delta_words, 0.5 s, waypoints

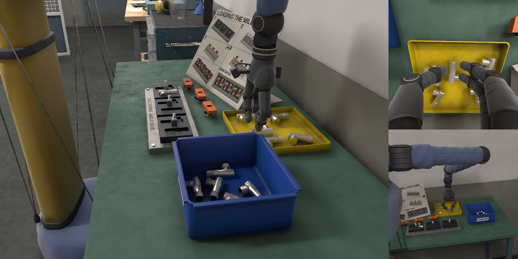R 176 401 804, -1 100 1, -11 -1 99, 26, tips 0 -25 177, 15 24 178, -15 24 178. Base. Camera 456, 0 47 88, 100 0 0

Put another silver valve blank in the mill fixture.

R down 32 ccw 1 open 1t500500500i500500500m500500500
